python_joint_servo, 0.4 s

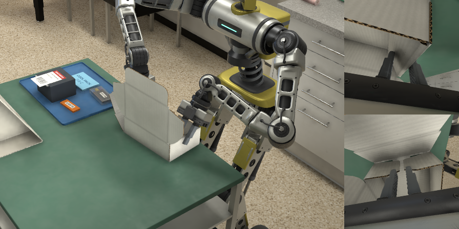R joints 106 29 -124 105 100 -58 -28, 417 -103 73, 0 7 -100, -99 -12 -1, 18. L joints 40 34 -68 129 17 -100 81, 398 107 58, 57 3 -82, -12 99 -5, 29. Torso joints 399. Base. Camera 1344 1138 1093, -55 -63 -56, -77 63 4
right.servo_j([1.846, 0.498, -2.167, 1.824, 1.747, -1.004, -0.487])
right.gripper.move(0.018)
left.servo_j([0.701, 0.596, -1.183, 2.247, 0.302, -1.743, 1.406])
left.gripper.move(0.029)
torso.move(0.399)
base.move(0.000, 0.000, 0.000)

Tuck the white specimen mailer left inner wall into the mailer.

right.servo_j([1.829, 0.483, -2.173, 1.810, 1.744, -1.002, -0.488])
right.gripper.move(0.020)
left.servo_j([0.684, 0.631, -1.201, 2.232, 0.287, -1.725, 1.384])
left.gripper.move(0.012)
torso.move(0.398)
